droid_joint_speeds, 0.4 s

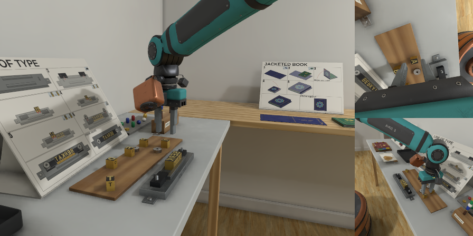R joints 33 11 98 0 70 -122, 643 -384 64, 0 0 -100, -100 2 0, 36. Camera 330 274 262, 38 -90 -22, -92 -39 1

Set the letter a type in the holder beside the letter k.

[0.00, 0.03, 0.08, 0.00, -0.11, 0.00, 0.67]
